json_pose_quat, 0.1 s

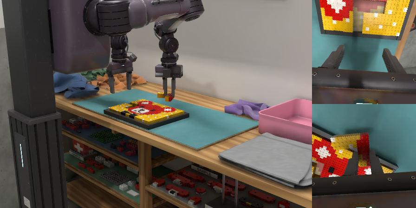R 508 -4 87, 0 0 -100, 53 -85 0, 22. L 380 170 100, 0 -1 -100, -100 1 0, 80. Base. Camera -691 -1253 538, 64 72 -28, 74 -67 -2
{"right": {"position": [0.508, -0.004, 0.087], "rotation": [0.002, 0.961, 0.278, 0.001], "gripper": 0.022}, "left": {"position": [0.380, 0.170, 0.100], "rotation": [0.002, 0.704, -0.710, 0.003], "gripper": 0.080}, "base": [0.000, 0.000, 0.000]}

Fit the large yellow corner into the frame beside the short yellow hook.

{"right": {"position": [0.472, 0.020, 0.087], "rotation": [0.002, 0.979, 0.206, 0.001], "gripper": 0.000}, "left": {"position": [0.382, 0.222, 0.100], "rotation": [0.000, 0.704, -0.710, 0.000]}}
